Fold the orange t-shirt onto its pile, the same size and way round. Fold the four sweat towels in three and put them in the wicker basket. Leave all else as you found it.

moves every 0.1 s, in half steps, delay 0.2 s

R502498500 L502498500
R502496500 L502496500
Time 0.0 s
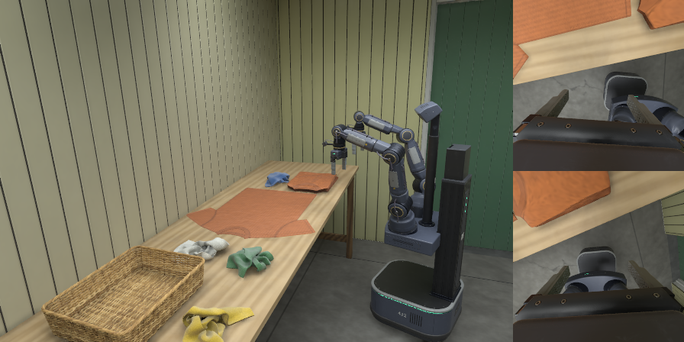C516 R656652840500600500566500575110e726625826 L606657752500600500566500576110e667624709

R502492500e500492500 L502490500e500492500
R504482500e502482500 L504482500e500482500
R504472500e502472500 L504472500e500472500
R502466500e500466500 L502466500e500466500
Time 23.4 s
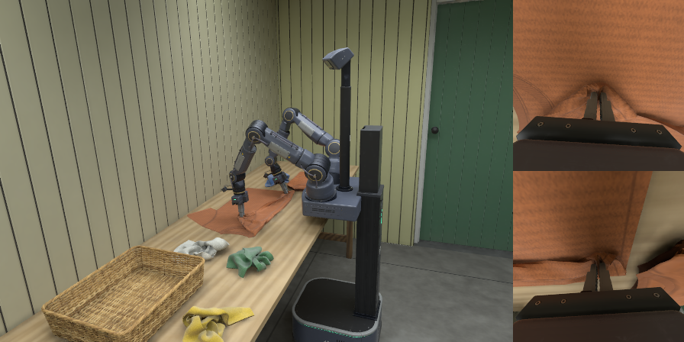C516 R535705806539590483540500592004e547581808 L467704721505600498541499591006e494582686

R510498497 L512500495 B505500500
R506500498 B503500500
R506500498 L504498498
hold
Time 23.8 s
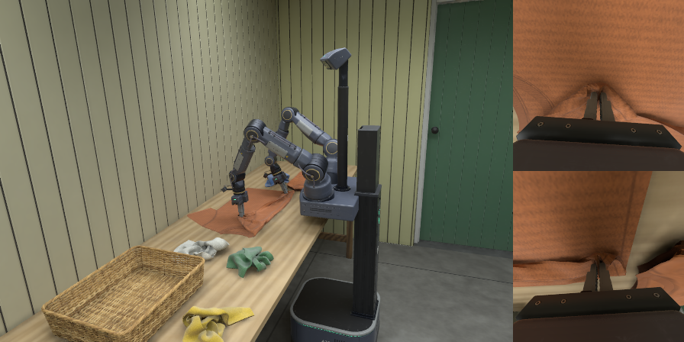C516 R535705806539590483540500592004e545580809 L467704721505600498541499591006e492581687

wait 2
R502498500 L502498500
R506496498500500498500 L510490495500500498500
R510492495498500496500 L519480491498500496500
R514486493498500494500 L529470486495500492500
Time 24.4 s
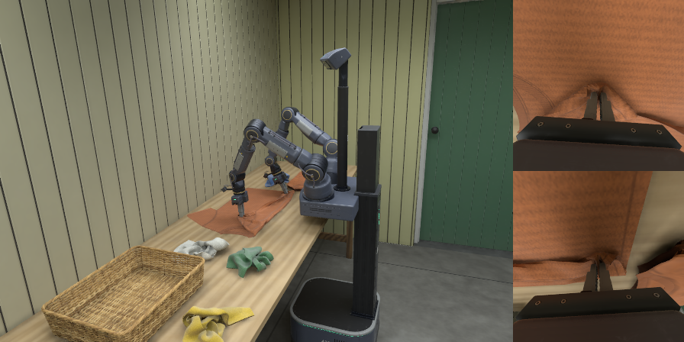C516 R535705806539590483540500592004e545580809 L467704720505600498541499591006e492581687

R518482493495500492500 L539462483493500488500
R520478493495500488500 L547450479493500484500
R523476490495500486500 L554446474493500482500
R525478490495500486500 L552446472493500482500
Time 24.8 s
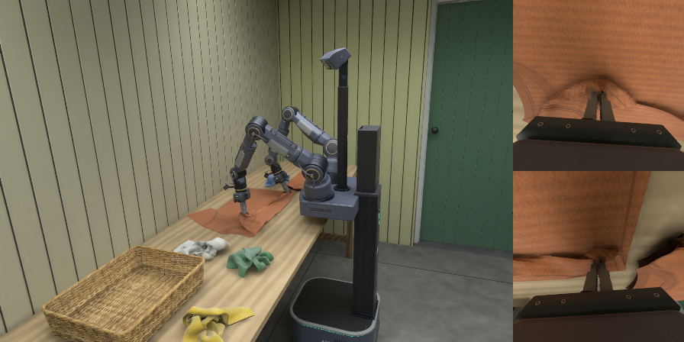C516 R537702805542589481540500592004e546579809 L472699718510599496541500591006e495577685

R527480490493500486500 L554448474491500481500
R529482490493500486500 L556446474491500481500
R529482490493500484500 L556448474491500481500
R529484490493500484500 L556448472493500480500
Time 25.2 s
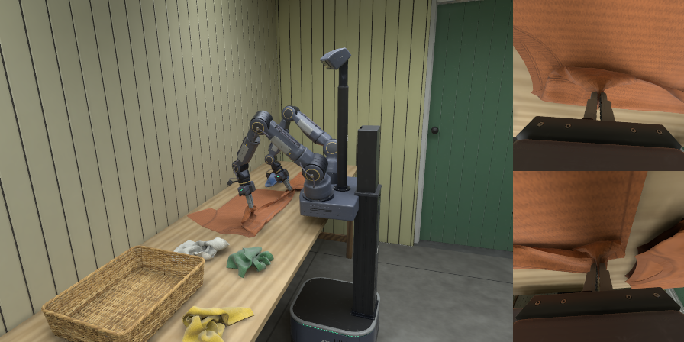C516 R542698803551583478540500591004e546579809 L482688713523597490541500591006e500570680

R527486490493500484500 L550454476493500480500
R521488492493500484500 L539466481493500482500
R514492497495500484500 L523480488491500483500
R504496502495500484500 L498500498491500483500
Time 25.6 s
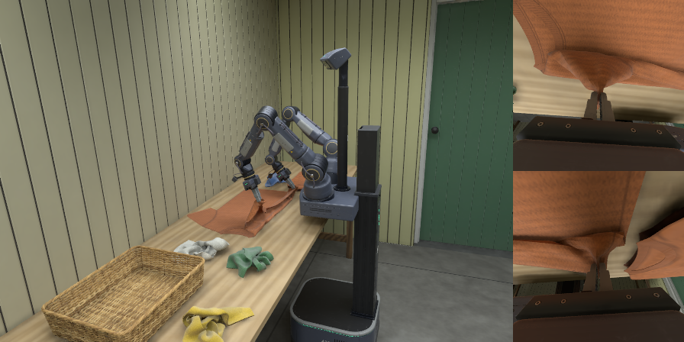C516 R548695801559576473541500591004e546579810 L493678707535592485541500591006e505565676

R496502504495500486500 L479520508493500482500
R490506507493500486500 L461536515493500484500
R486508507493500486500 L451544520493500484500
R485508509495500488500 L451544522495500486500
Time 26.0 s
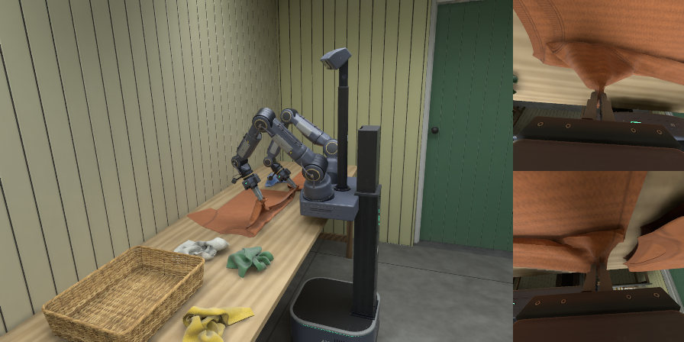C516 R549694801567568470541500591004e543584811 L494677707546586479541500591006e501569678

R484508507495500488500 L455544519495500486500
R486508507495500488500 L459542517493500488500
R486510507495500488500 L463538515493500488500
R486510507495500490500 L467534514495500490500
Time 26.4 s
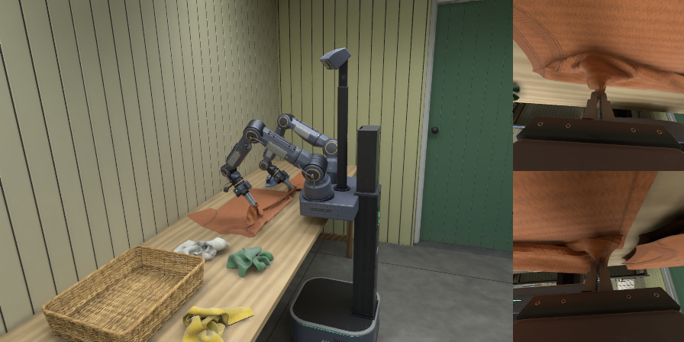C516 R545696803573560467541500591004e539591812 L483686711556580476541500591006e490583687

R488508507495500492500 L471532512497500490500
R490506505498498494500 L475528512497500492500
R492506505498498494500 L480522507498500494500
R494506502 L486516505498500496500
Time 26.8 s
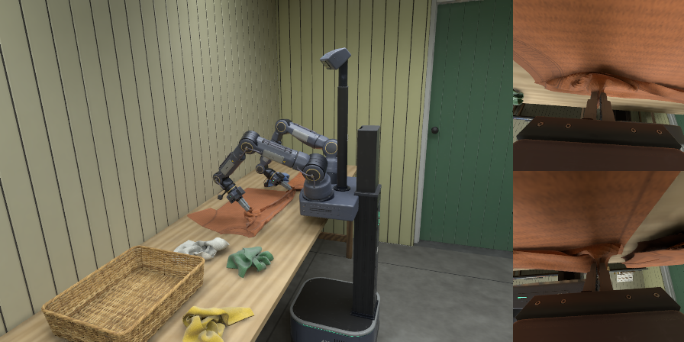C516 R542698805577553465541500591004e535599812 L476694714562574473541500591006e484597693

R496504502498500496500 L492510505
L498504502
L502502500500500500500
hold
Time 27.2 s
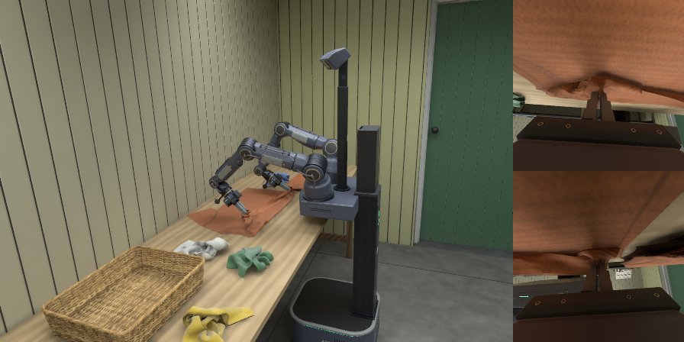C516 R540699806579550465540500592004e534603812 L472698716564571471541500591006e482605696

hold
hold
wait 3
R492500505 L484500505
R481504511 L467502510
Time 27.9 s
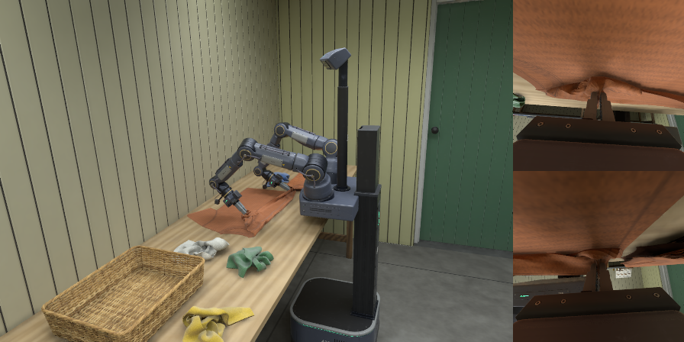C516 R540699806579550465540500592004e534604813 L472698716564571471541500591006e482605696

R473506516502502500500 L459504515
R473506514 L461504515500500498500
R477504512 L465502513
R483502509500500500540 L471502508500500500540
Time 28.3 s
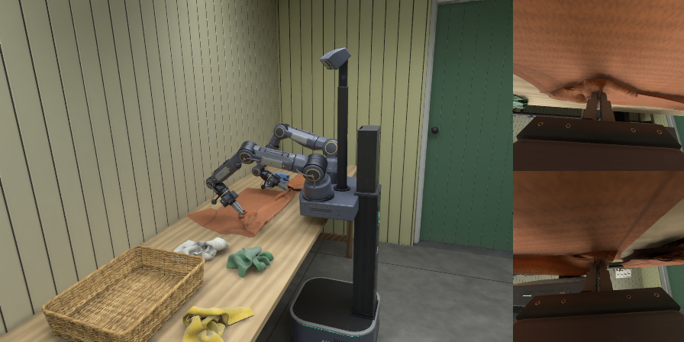C516 R537700808579550465541500591004e533606813 L467699718564571471541500591006e481610698

R490500507500500500540 L482500505500500500540
R496500502500500502540 L496500502500500500540
R502500500500498502540 L502498500500500502540
R502498498500498500539 L504498498500500502527
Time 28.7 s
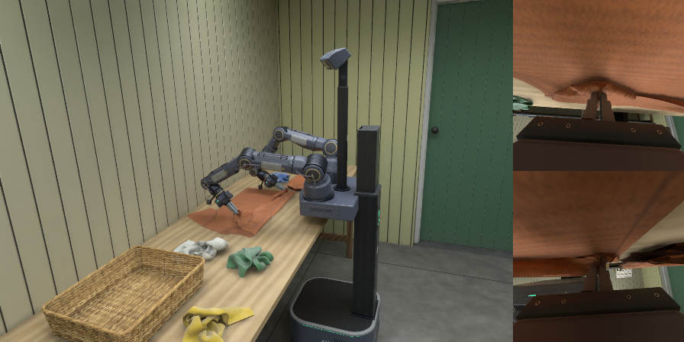C516 R533701810579550464541500591004e532610813 L460699720565570471540500591009e481619702

R502498498500500500500
hold
hold
hold
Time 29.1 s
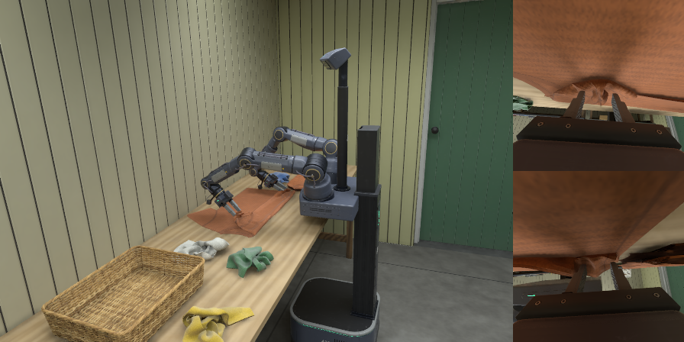C516 R533701810579550465541500591048e532610813 L460699720565571471541500591051e481618702

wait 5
R498498502 L498498500
R485488509502500504500 L484488507500500502500
R467476516505500512500 L467478512503500508500
R450460524509500519500 L447462520505500514500
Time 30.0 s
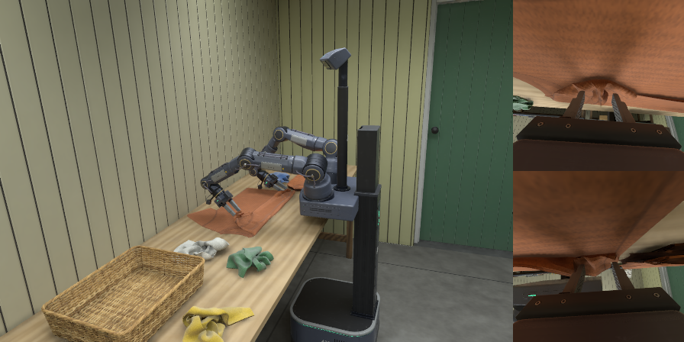C516 R532701810579550465541500591050e532610813 L460699720565571472540500591051e481619702

R442450526512500525500 L439452523507500518500
R444444526514500529500 L453446518510500521500
R457446521514500531500 L478450506512502523500
R465448515514500533500 L492448499512500527500
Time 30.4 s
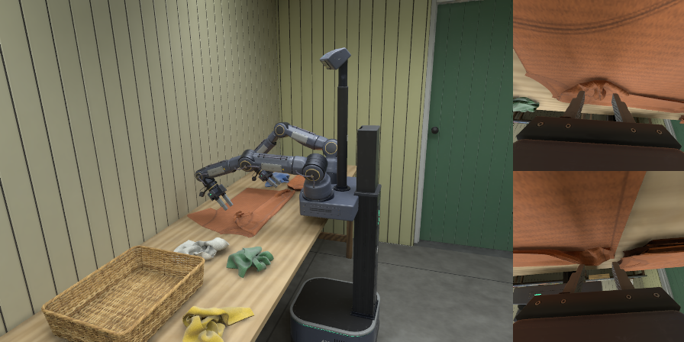C516 R521692815570564469541500591050e533603812 L448691725557578475540500591051e482622705

R467448514514500533500 L496450498512500529500
R467448514514500533500 L494450500512500531500
R471448512514500533500 L494452500514500529500
R475450510514500533500 L494452500514500529500e527426458
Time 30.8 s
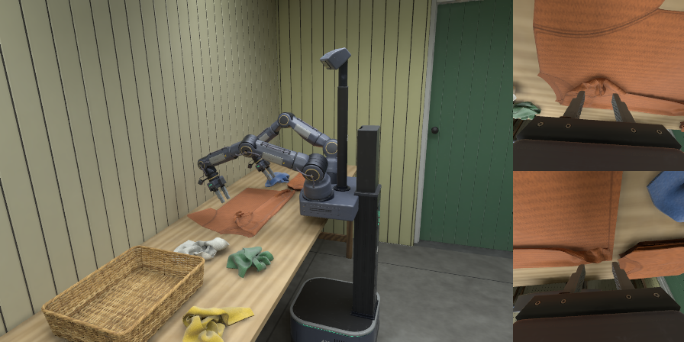C516 R513682819553581477541499591050e540588810 L446681725541589482541500591051e484601699

R479450510514500533500 L496452500514500529500
R483454509514500531500 L496456500512500529500
R486458505512500527500 L496460500512500525500
R492468503510500521500 L496470500507500520500
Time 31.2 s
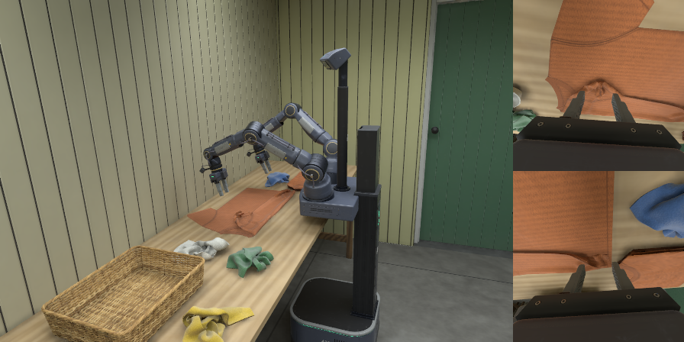C516 R508672821533593486541500591050e549574808 L444671725521597491541500591051e490584690

R496478502507498516500 L498480500505500512500
R500490502 L500490502502500506500
hold
L502500500
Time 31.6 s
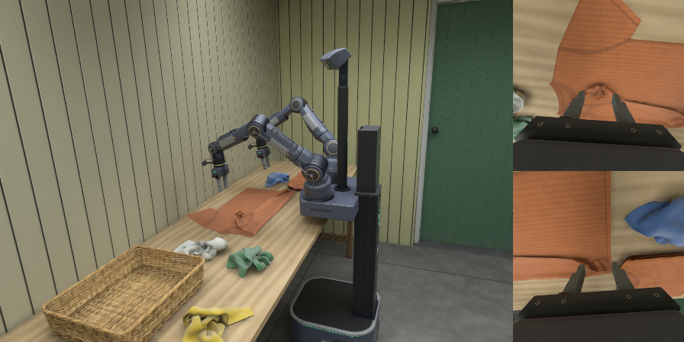C516 R506666822519598492541499591050e557566805 L443666726509600496541500591051e496575686

hold
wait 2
R494498504500496502500 L496500500502500502500
R487500509500492502500 L488500503502500504500
R481502515498484502500 L480502507502500506500
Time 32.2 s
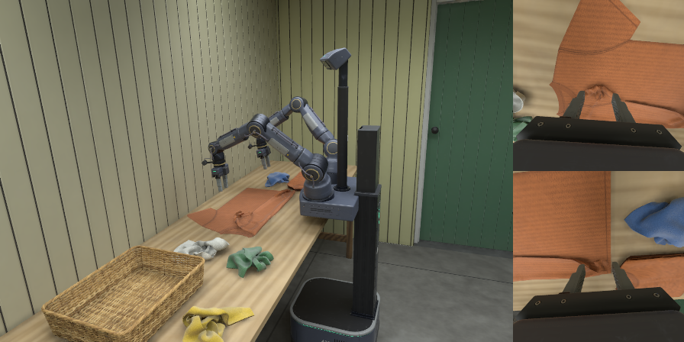C516 R506666822519598492540499592050e558566805 L443666726509600496541500591051e496575685

R473504520498478502497 L477504510503500508497
R466504527498472504500 L469508512505500510500
R460506529498468506500 L463510513505500512500
R458510533498466506500 L459514513505500514500
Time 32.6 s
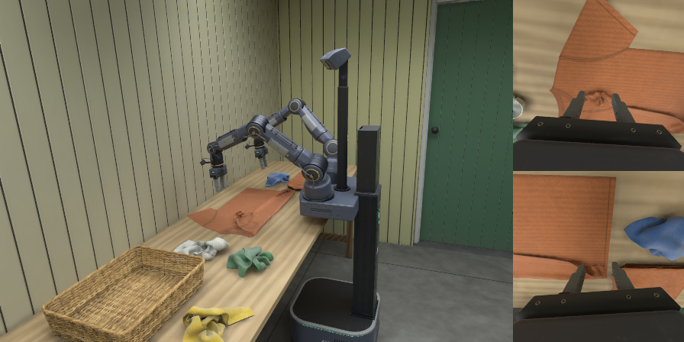C516 R501666826518598493529501596050e555569807 L439667727504600498541500591051e495576686

R458514533498464506497 L457514515505500514497
R460516531499462508500 L459516515507500514500
R460516529499462508500 L461518513507500514500
R464518527498462506500 L463520513507500516500
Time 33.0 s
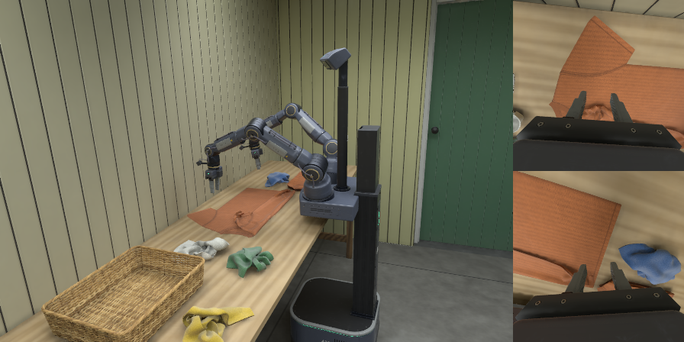C516 R492669833516599496504503600044e550575810 L430670731496600502541500591045e493580688

R466520525500464506496 L465522513505500514500
R468524522500464506500 L465522513505500514500
R471524520498464506500 L465522513505500514496
R473526520498462506500 L465522513507500514500
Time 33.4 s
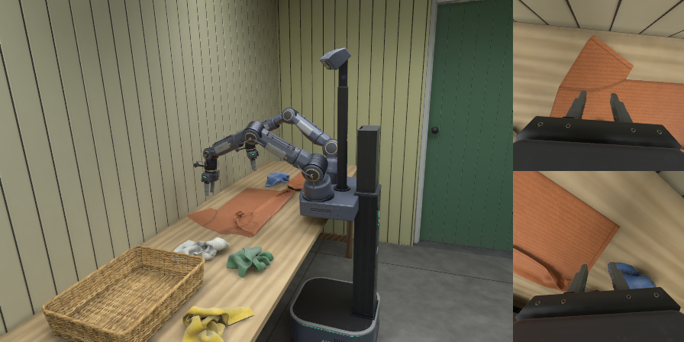C516 R484673838512599499477504597040e546583813 L422675734486599506541500591045e490584690

R475526518499464508497 L469524512507500514495
R479526514499464508500 L471526512507500514500
R481526513498464506500 L471528512505500514500
R485528511498462506500 L471526512505498514500
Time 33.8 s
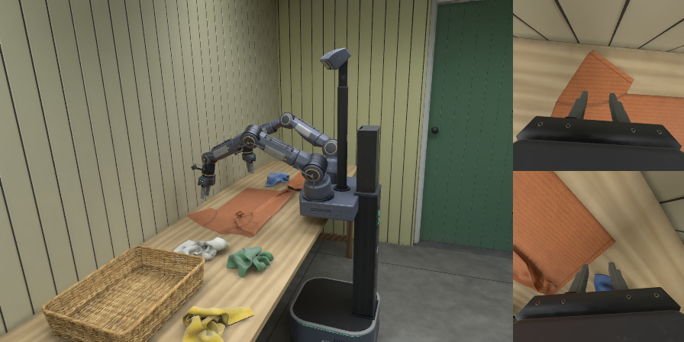C516 R478679843507600500452503587037e542590816 L414680736477597511541500591040e488588691

R486532507498462506496 L471526512505500514497
R490530507498464506500 L473528510507500514500
R492530505498464506500 L475530510507500514500
R496532502498466506500 L475530510505500512500
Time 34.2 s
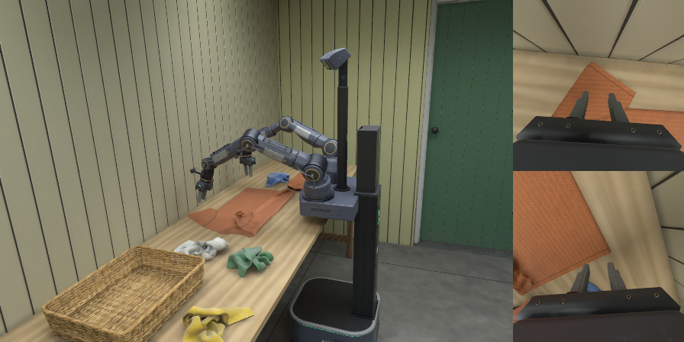C516 R475685845503600500430502571033e541596818 L408686739468594514541500591037e486593693

R500534500500472504500 L477530510503500508500
R502538498500478502500 L480534507502500504500
R502540498500482502500 L482538507
R502542500500486500500 L486536507
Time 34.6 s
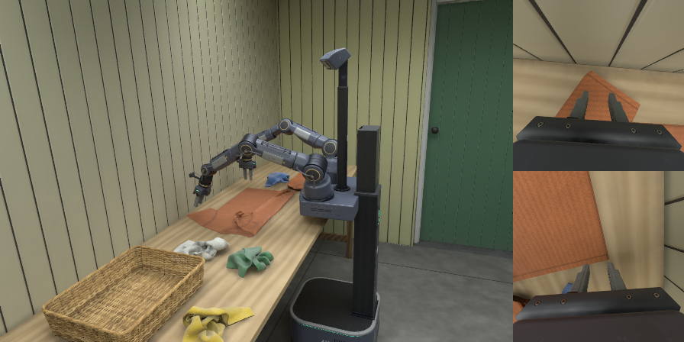C516 R473692846500600500416500554033e541600821 L402693741462591517541500591037e484599695

R502538500500488500500 L488532507
R502530498500490500500 L492526503
R502524498500492502500 L494524502
R502518498500494500500 L496516502500500502500
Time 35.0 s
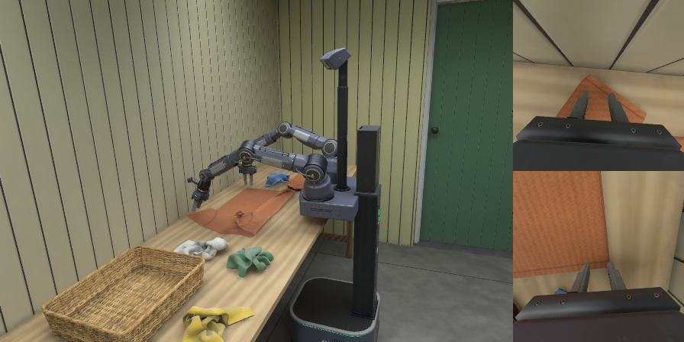C516 R473701846500600500411500545033e540606822 L399700743462591517541500591037e482608697

R502514500500496500500 L498512502
R502506500
hold
hold
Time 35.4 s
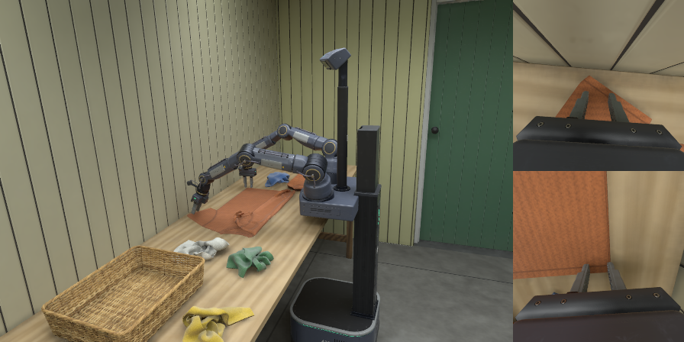C516 R473705846500600500409500541033e539609822 L398704744461590517541500591037e481613698

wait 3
R502500498 L502500500
R502504498 L500502500
R502506498
R502506500 L500502498
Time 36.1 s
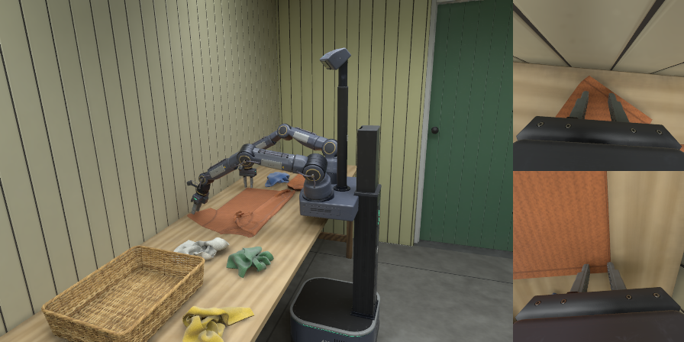C516 R473705845500600500409500541033e539609822 L398704744461590517541500591037e481613699

R502506500
R502506500
R502504498 L502500500
R502504498
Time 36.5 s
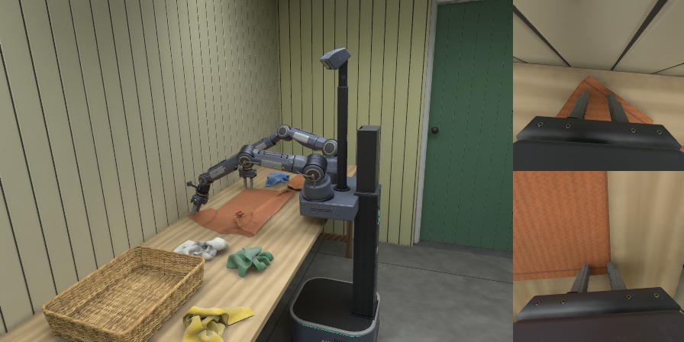C516 R473707846500600500409500541033e539610822 L398705744461590517541500591037e481614699

R502504498500500500497 L500502500
R502506500500500500496
R502506498500500500509
L502500500
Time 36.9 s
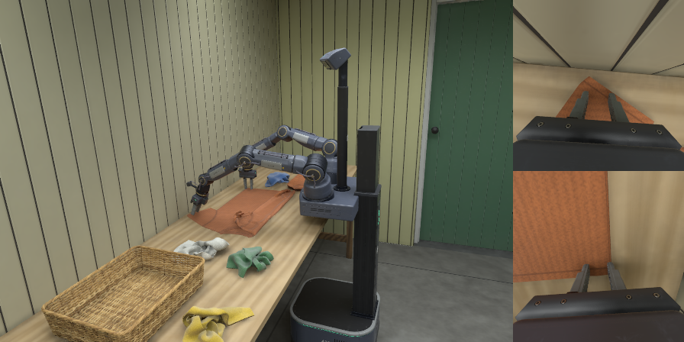C516 R473708846500600500409500541033e538611822 L397705744461590517541500591037e481615699

L500502500
R502506500500500502497 L500502500500500500493
R506504498 L502500502
R508504495500500500490 L504498504500500500490
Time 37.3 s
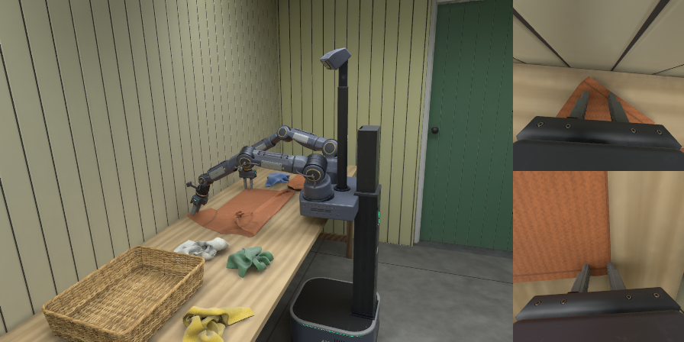C516 R473708846500600500409500541032e538611822 L397706744461590517541500591037e481616699

R510506495 L504500504500500500490
R512504495500500500490 L502500502500500500490
R510504497500500500492 L500502504500500500490
R510506497500500500490 L502502506500500500490
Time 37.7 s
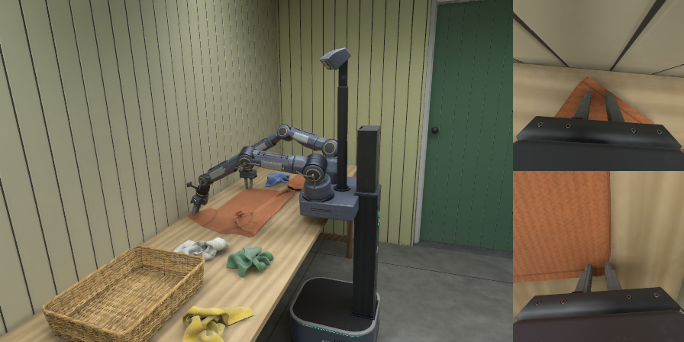C516 R474708845500600500409500541022e538610822 L397706744461591517541500591027e481616700

R512506495500500500493 L502504506500500500490
R516506493500500500494 L504504504500500500492
R512504495 L504502504500500500492
L504504502500500500492
